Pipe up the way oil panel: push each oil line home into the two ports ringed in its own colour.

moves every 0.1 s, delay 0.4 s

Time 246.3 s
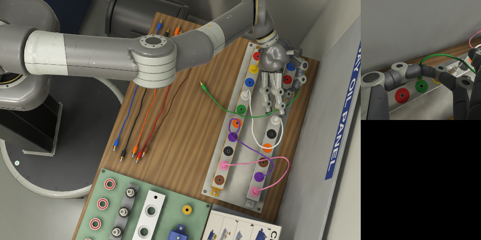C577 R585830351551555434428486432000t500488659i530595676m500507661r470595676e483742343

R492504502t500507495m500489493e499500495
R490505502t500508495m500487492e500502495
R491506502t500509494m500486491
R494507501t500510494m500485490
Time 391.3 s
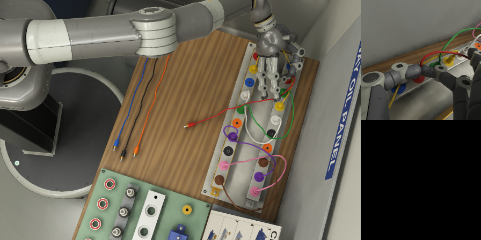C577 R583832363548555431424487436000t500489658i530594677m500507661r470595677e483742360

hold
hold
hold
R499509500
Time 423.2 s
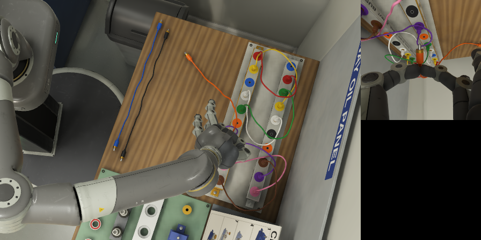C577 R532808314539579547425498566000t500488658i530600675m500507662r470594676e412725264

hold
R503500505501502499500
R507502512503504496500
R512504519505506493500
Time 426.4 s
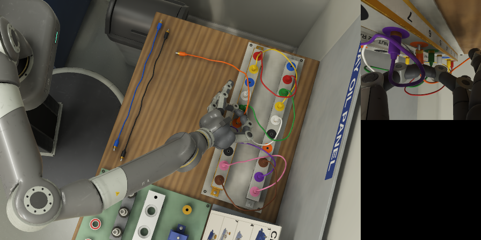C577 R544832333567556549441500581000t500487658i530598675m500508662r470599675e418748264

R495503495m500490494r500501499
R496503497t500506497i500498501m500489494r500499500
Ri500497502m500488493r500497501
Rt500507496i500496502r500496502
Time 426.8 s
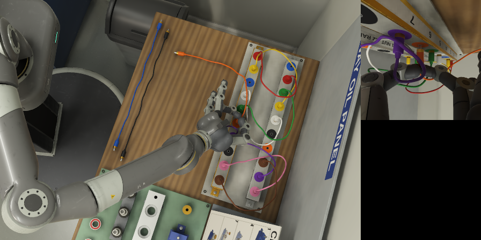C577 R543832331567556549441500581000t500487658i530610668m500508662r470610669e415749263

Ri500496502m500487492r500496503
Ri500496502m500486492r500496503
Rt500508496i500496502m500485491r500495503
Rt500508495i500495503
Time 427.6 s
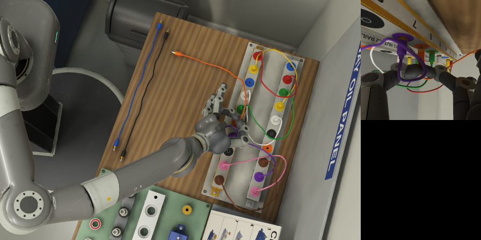C577 R542832330567556549441500581000t500487658i530603672m500508662r470603672e413749262

hold
Ri500498501r500498501
hold
Rr500499501
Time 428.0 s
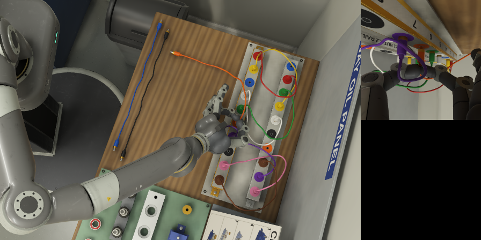C577 R542832330567556549441500581000t500487658i530597675m500508662r470598675e413749262

R499504500
R499507500
R499511501
R499513501
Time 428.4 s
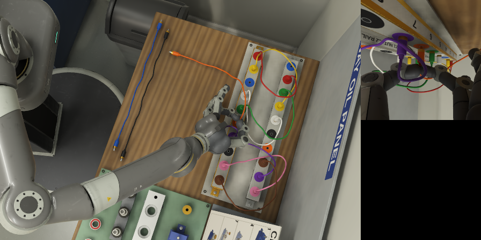C577 R542832330567556549441500581000t500487658i530595676m500508662r470595676e413749262

R498515501
R499513500
hold
hold
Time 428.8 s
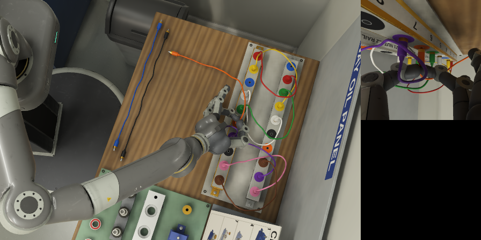C577 R542833330568555549441500581000t500488658i530595676m500508661r470595676e413751262

R498510500
R498507500
R499503500
R499503500t500506496i500508496m500490492r500507496
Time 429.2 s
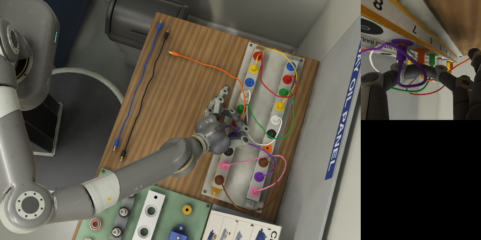C577 R542834330568555549441501581000t500487658i530595676m500508661r470595676e414751262

R499503500t500498499i500520489m500501497r500517491
Rt500493500i500522487m500509498r500522486
Rt500492501m500510499r500520487
Rt500492501i500514489m500511501r500515489
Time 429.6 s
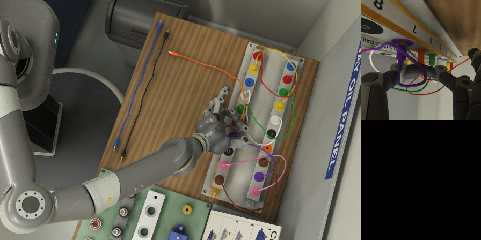C577 R542834330567556549441500581000t500487658i530595676m500508662r470595676e414750262

R500500500t500496501m500505501r500509492
Rt500499500m500501500
Rm500499500r500502498
Rr500503497
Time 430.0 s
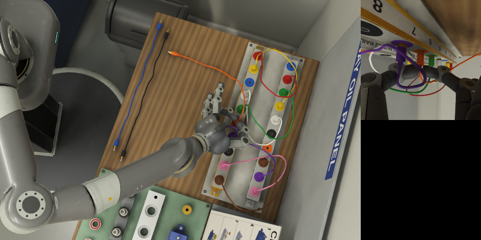C577 R542834330567556549441500581013t500481658i530618662m500517660r470621661e414751262

R499499499r500503497
R497494497499500500500r500505496
R496488494497500500500
R496484490492500501500r500505496
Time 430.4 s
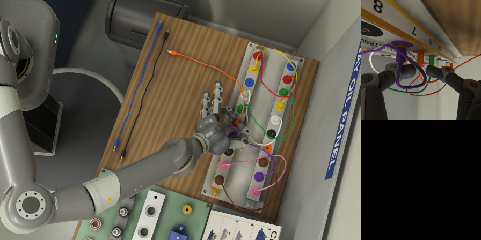C577 R542834330567556549441500581015t500480658i530625657m500518660r470621661e414751262

R498482487488500502500r500504496
R499481488488500502500r500502498
R499481488488500501500
R498480488487499501500
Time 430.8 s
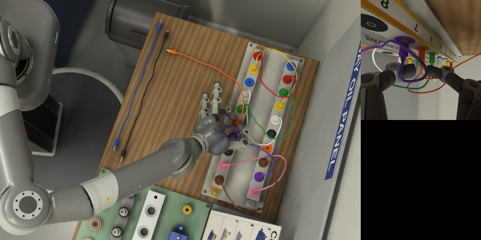C577 R540831327567558547441503581015t500480658i530625657m500518660r470622659e415739263

R499478489487500502500
R499476490487500502500
R499472488486500502500
R499471487487500502500
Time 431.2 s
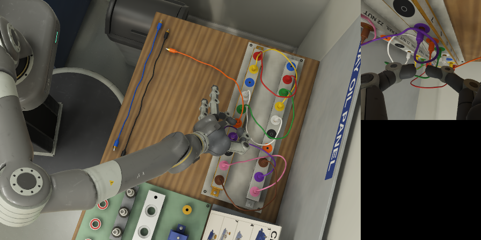C577 R539821321565568533440519578015t500480658i530625657m500518660r470625657e422711273

R499475489490500502500
R499483492493500501500
R500491495496500500500
hold
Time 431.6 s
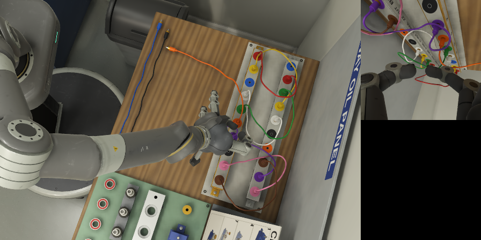C577 R539809315563575519440532573015t500480658i530625657m500518660r470625657e426687290

hold
hold
hold
hold
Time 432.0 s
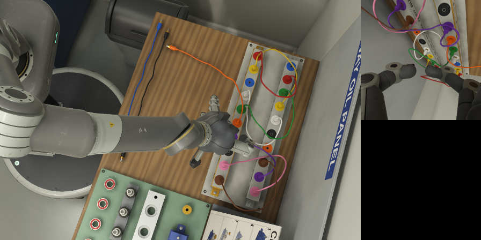C577 R538805313563577514440537571015t500480658i530625657m500518660r470625657e426681295

hold
hold
hold
hold
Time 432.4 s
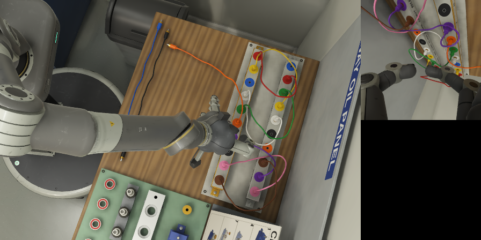C577 R538805313563577514440537571015t500480658i530625657m500518660r470625657e426681295

hold
hold
hold
hold
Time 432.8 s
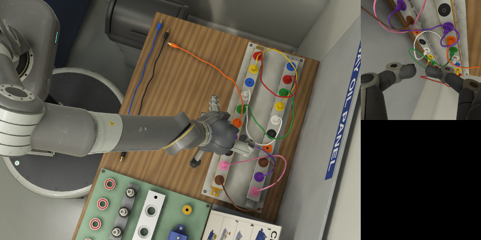C577 R539805313563577514440537571015t500480658i530625657m500518660r470625657e426681295

hold
hold
hold
hold
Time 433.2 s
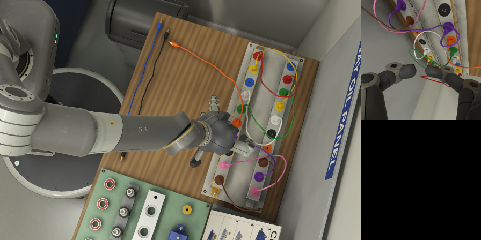C577 R539805313563577514440537571015t500480658i530625657m500518660r470625657e426681295

hold
hold
hold
hold
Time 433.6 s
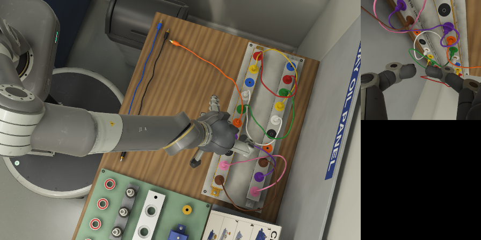C577 R538805313563577514440537571015t500480658i530625657m500518660r470625657e426681295

hold
hold
hold
hold
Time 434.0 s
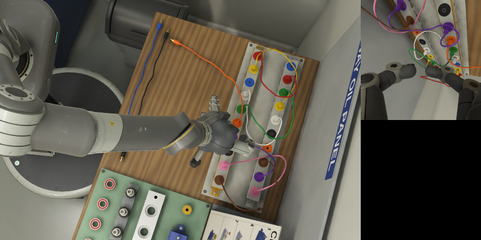C577 R538805313563577514440537571015t500480658i530625657m500518660r470625657e426681295

hold
hold
hold
hold
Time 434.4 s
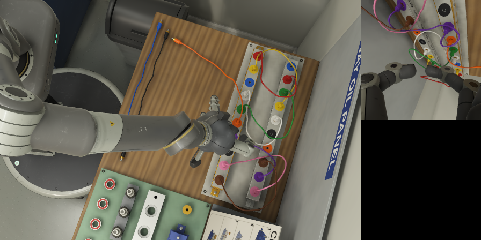C577 R538805313563577514440537571015t500480658i530625657m500518660r470625657e426681295

hold
hold
hold
hold
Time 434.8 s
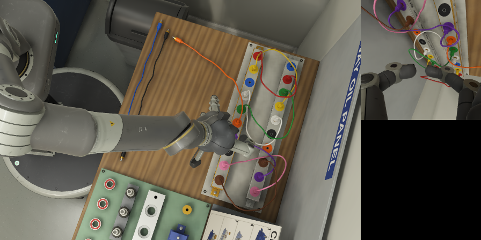C577 R539805313563577514440537571015t500480658i530625657m500518660r470625657e426681295

hold
hold
hold
hold
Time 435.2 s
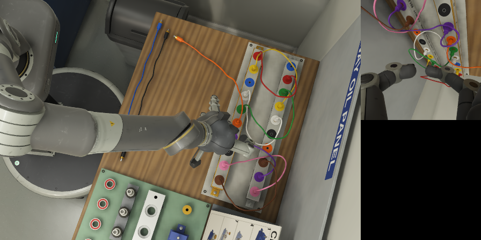C577 R538805313563577514440537571015t500480658i530625657m500518660r470625657e426681295

hold
hold
hold
hold
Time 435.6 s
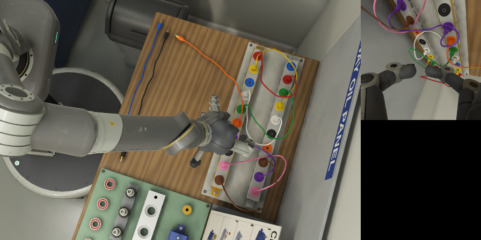C577 R538805313563577514440537571015t500480658i530625657m500518660r470625657e426681295

hold
hold
hold
hold
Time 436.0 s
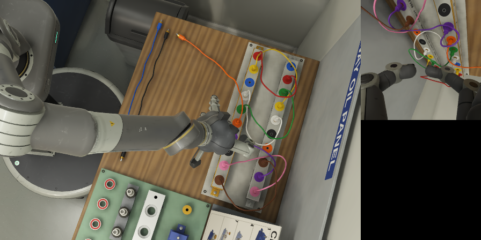C577 R538805313563577514440537571015t500480658i530625657m500518660r470625657e426681295

hold
hold
hold
hold
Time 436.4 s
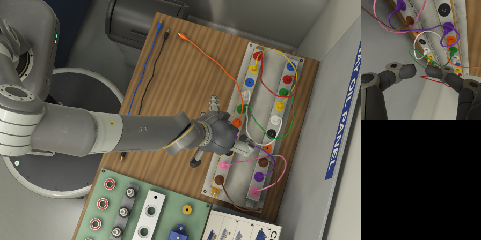C577 R538805313563577514440537571015t500480658i530625657m500518660r470625657e426681295

hold
hold
hold
hold
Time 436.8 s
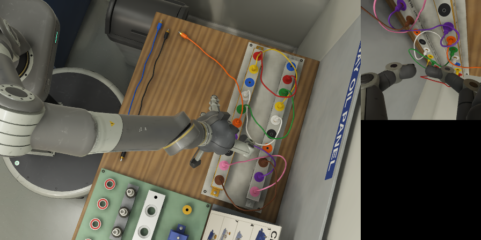C577 R539805313563577514440537571015t500480658i530625657m500518660r470625657e426681295

hold
hold
hold
hold
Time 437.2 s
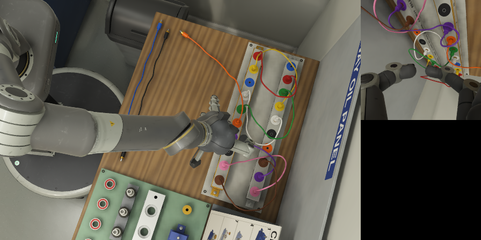C577 R538805313563577514440537571015t500480658i530625657m500518660r470625657e426681295

hold
hold
hold
hold
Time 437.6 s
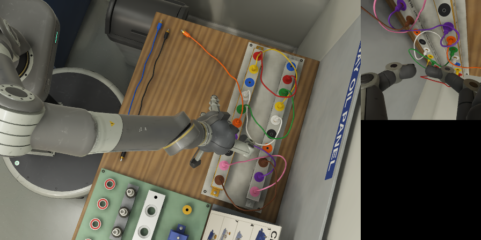C577 R538805313563577514440537571015t500480658i530625657m500518660r470625657e426681295

hold
hold
hold
hold
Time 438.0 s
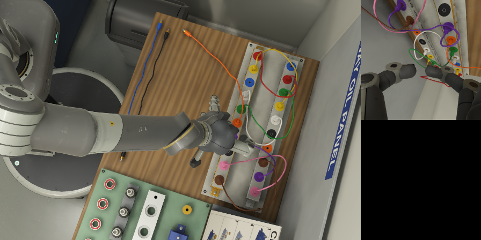C577 R538805313563577514440537571015t500480658i530625657m500518660r470625657e426681295

hold
hold
hold
hold
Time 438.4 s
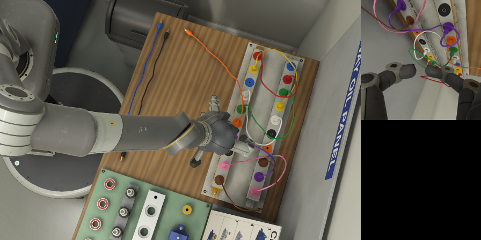C577 R538805313563577514440537571015t500480658i530625657m500518660r470625657e426681295

hold
hold
hold
hold
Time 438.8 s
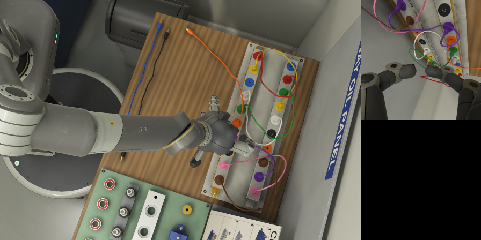C577 R539805313563577514440537571015t500480658i530625657m500518660r470625657e426681295

hold
hold
hold
hold
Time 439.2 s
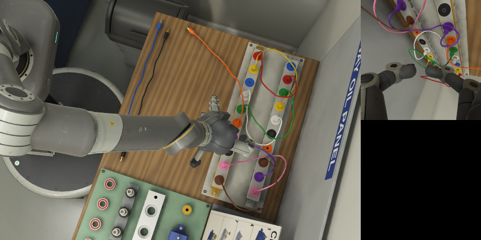C577 R538805313563577514440537571015t500480658i530625657m500518660r470625657e426681295

hold
hold
hold
hold
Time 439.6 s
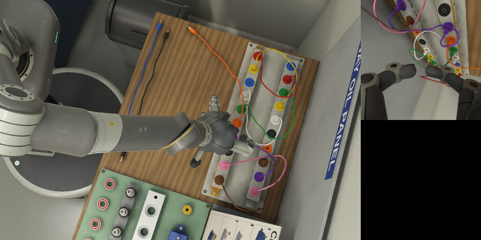C577 R538805313563577514440537571015t500480658i530625657m500518660r470625657e426681295

hold
hold
hold
hold
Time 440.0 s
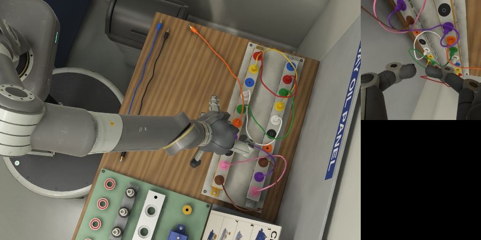C577 R538805313563577514440537571015t500480658i530625657m500518660r470625657e426681295

hold
hold
hold
hold
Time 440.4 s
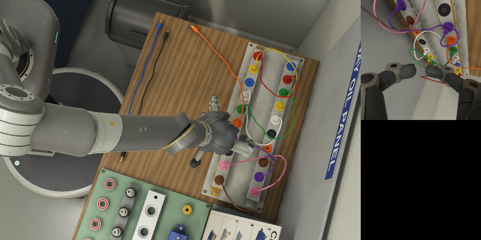C577 R538805313563577514440537571015t500480658i530625657m500518660r470625657e426681295

hold
hold
hold
hold
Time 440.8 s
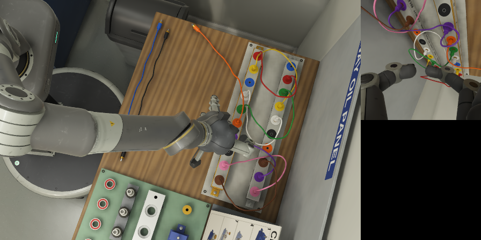C577 R538805313563577514440537571015t500480658i530625657m500518660r470625657e426681295

hold
hold
hold
hold
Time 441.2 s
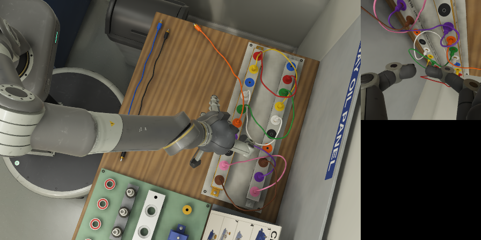C577 R538805313563577514440537571015t500480658i530625657m500518660r470625657e426681295

hold
hold
hold
hold
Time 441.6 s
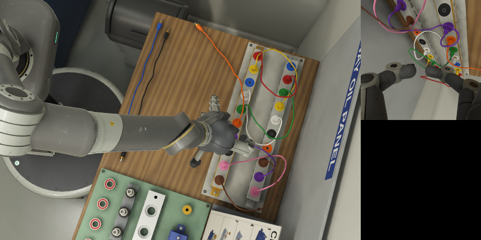C577 R538805313563577514440537571015t500480658i530625657m500518660r470625657e426681295

hold
hold
hold
hold
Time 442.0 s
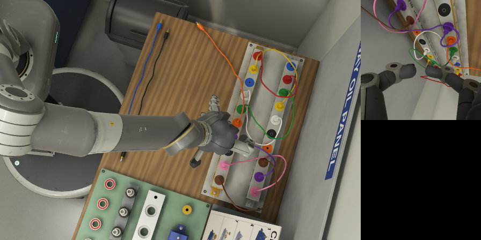C577 R538805313563577514440537571015t500480658i530625657m500518660r470625657e426681295

hold
hold
hold
hold
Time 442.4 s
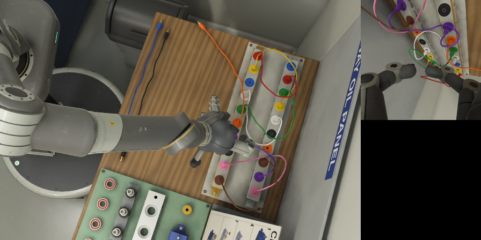C577 R538805313563577514440537571015t500480658i530625657m500518660r470625657e426681295

hold
R497500505499497502500
R495500510497493503500e491511484
R493500513496489504500e488517477
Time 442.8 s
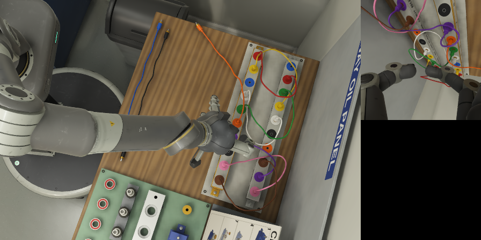C577 R538805313563577514440537571015t500480658i530625657m500518660r470625657e426681295

R491499517495487505500e489519476
R490499520495485505500e492519479
R490499521495484505500e496517484
R490500521495484505500e500515489
